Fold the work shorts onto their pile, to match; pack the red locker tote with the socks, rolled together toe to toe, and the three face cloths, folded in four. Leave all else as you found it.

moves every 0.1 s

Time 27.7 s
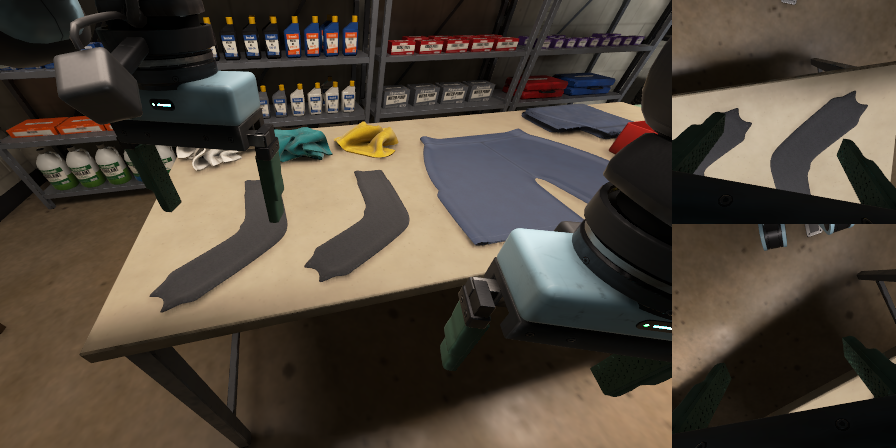C541 R539558270501600500401501517110e613518259 L469545306499600500401499516110e396509289 E509541

hold
hold
B502498500
B504496500
B505493499
B507491499
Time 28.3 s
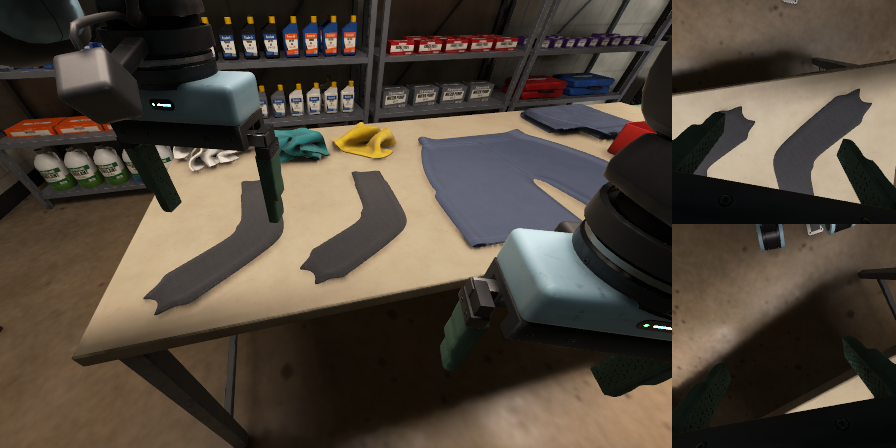C541 R539558270501600500401501517110e613518259 L469545306500600500401500516110e397509288 E509541

B509489499
B510487499
B512485498
B514483498
B515482498
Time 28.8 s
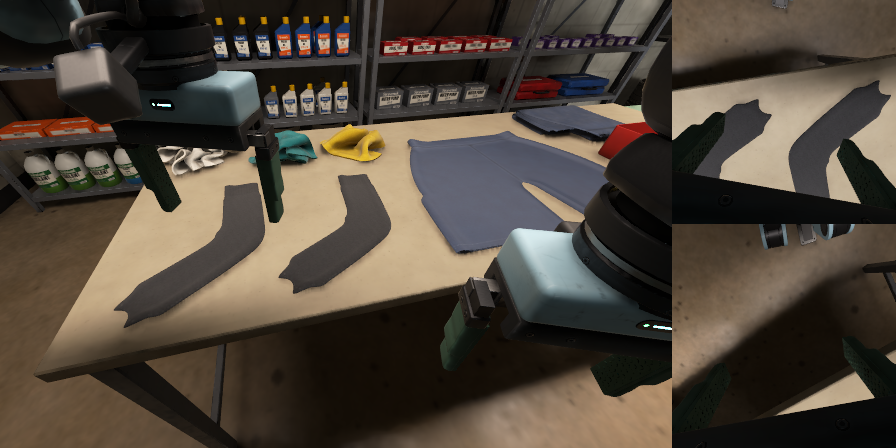C541 R539558270501600501401501517110e612518258 L469545306499600500401500516110e395509288 E509541

B517480498
B518478497
B520476497
B521474497
B522472497
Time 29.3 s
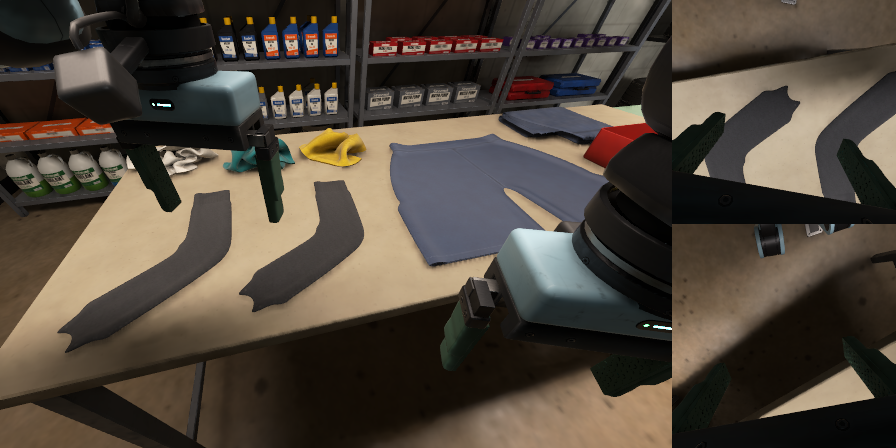C541 R539558270501600500401501517110e612518258 L469545306499600500401500516110e395509287 E509541

B524471497
B525469497
B526468497
B527466497
B528465496
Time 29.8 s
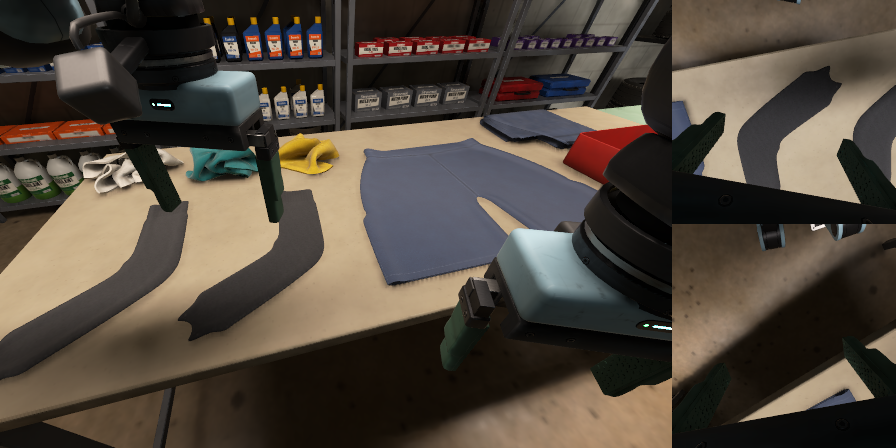C541 R539558270501600501401501517110e611518258 L469545306500600500401500516110e394509287 E509541

B529464496
B530464496
B531463496
B532461496
B532460496
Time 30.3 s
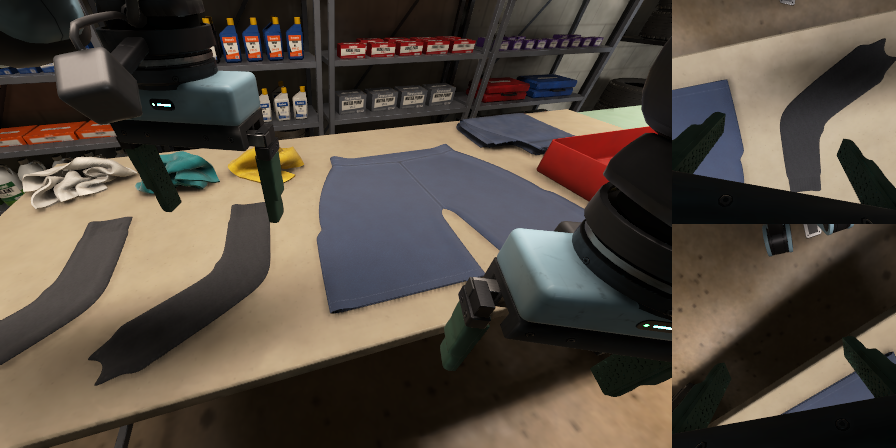C541 R539558270501600501401501517110e611518258 L469545306500600500401500516110e394509287 E509541

B532460496
B532460495
B533459495
B534459496
B534459496
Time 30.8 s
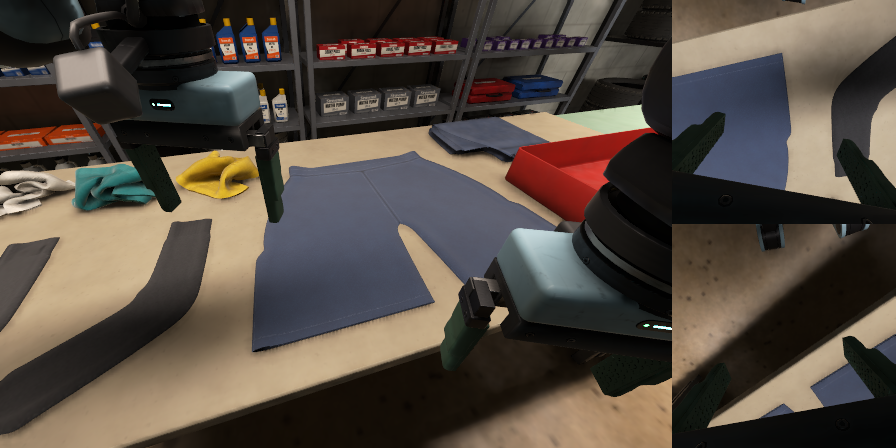C541 R539558270501600500401500517110e611518257 L469545306499600500401499516110e394509287 E509541

B534459496
B533459495
B533459495
B533459496
B533459496
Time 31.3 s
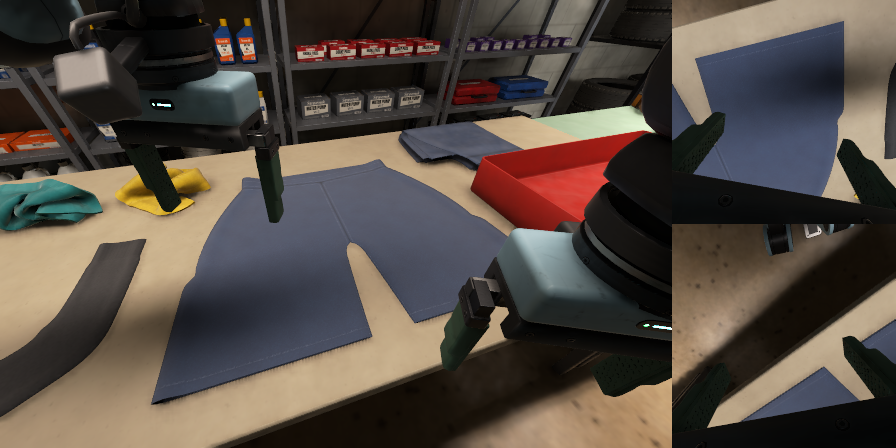C541 R539558270501600500401501517110e611518258 L469545306499600500401499516110e394509287 E509541

B532460496
B532461496
B532461496
B531462496
B530463496
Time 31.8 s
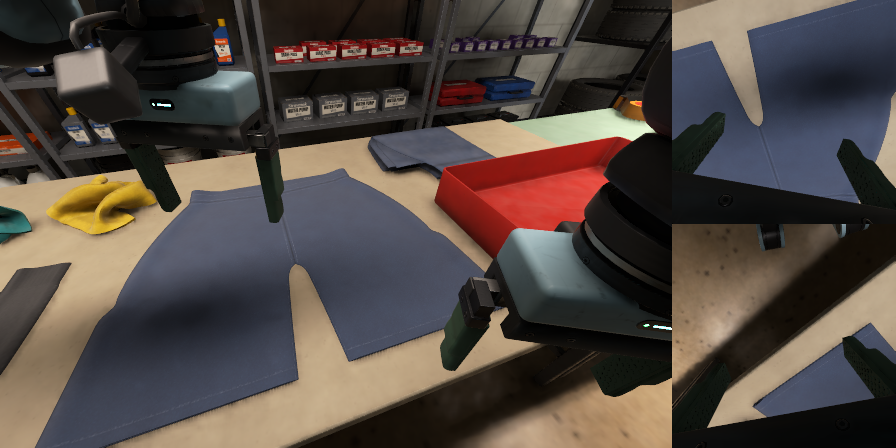C541 R539558270501600500401500517110e611518258 L469545306499600500401499516110e394509287 E509541

B529464496
B528465496
B527467496
B526468496
B525469497
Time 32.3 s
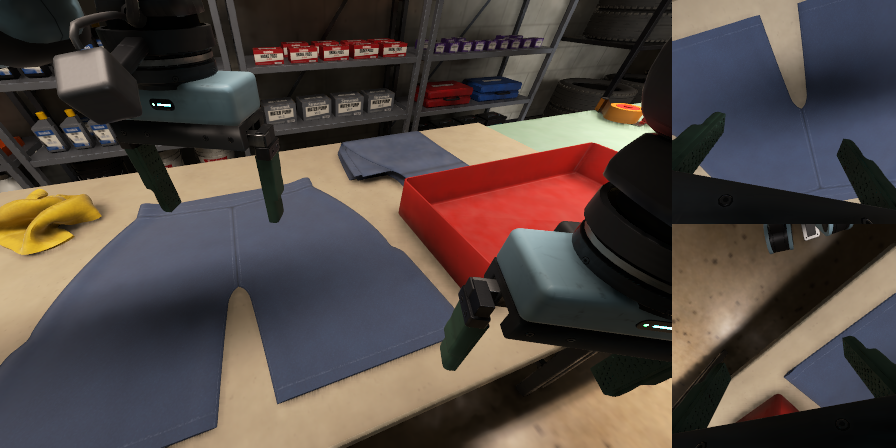C541 R539558270501600500401501517110e611518258 L469545306499600500401499516110e394509287 E509541

B524471497
B523472497
B521474497
B520476498
B518478498
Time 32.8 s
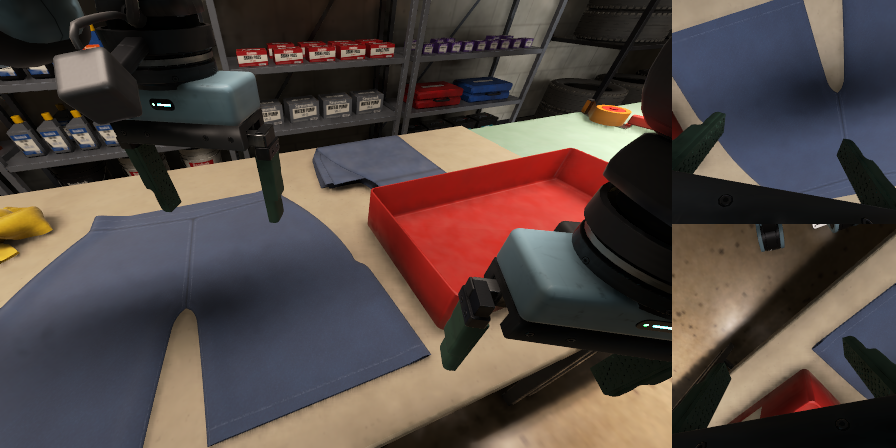C541 R539558270501600500401500517110e612518258 L469545306499600500401499516110e395509288 E509541

B517479498
B516481498
B514483498
B512485498
B510487498
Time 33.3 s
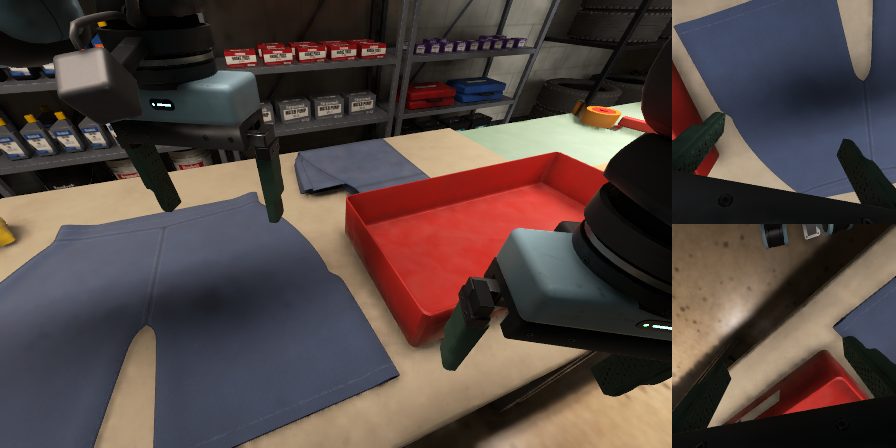C541 R539558270501600500401500517110e613518259 L469545306499600500401499516110e396509288 E509541

B509489499
B507491499
B506493499
B504495499
hold
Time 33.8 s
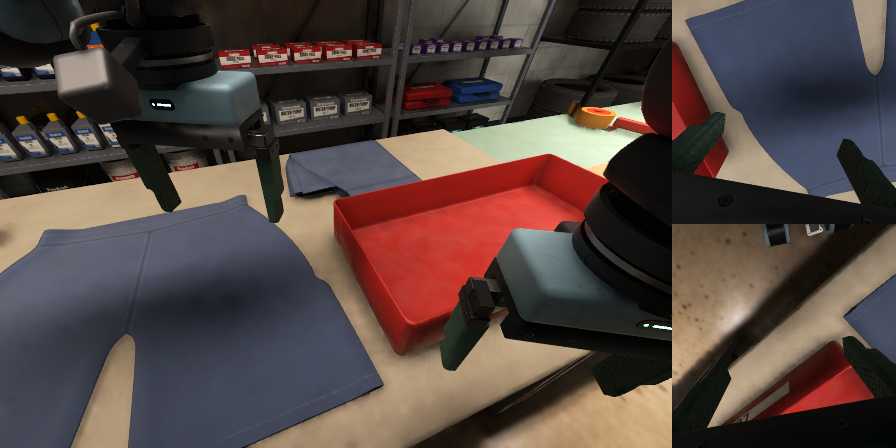C541 R539558270501600500401500517110e613518259 L469545306499600500401499516110e396509288 E509541

hold
hold
hold
hold
E498499
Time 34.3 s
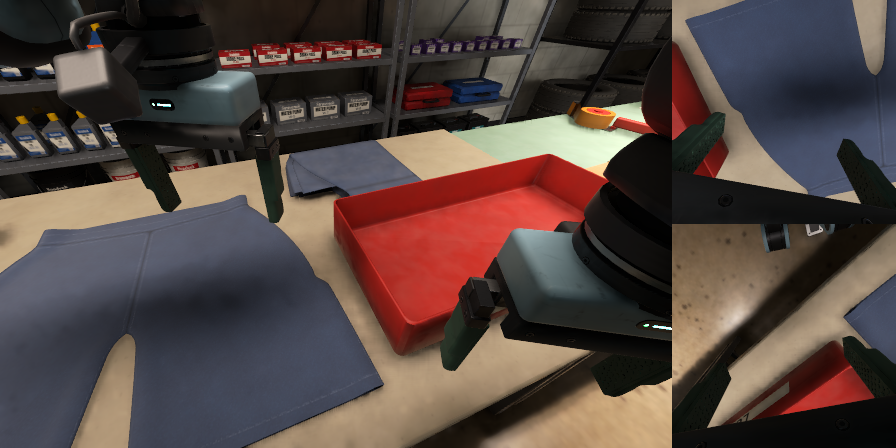C541 R539558270501600500401501517110e613518259 L469545306499600500401499516110e396509288 E509541

E485488
E465471
E451460
E457465
hold
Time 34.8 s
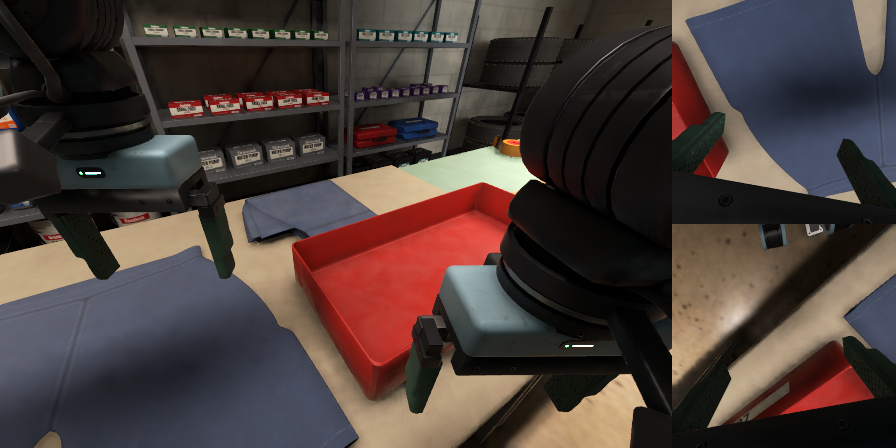C534 R532561275501600501400501501110e607521276 L457548299499600500400499500110e388512270 E499533

hold
hold
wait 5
R500501500 L500501500
Re501498500 Le499497500
Re501495499 Le499494499
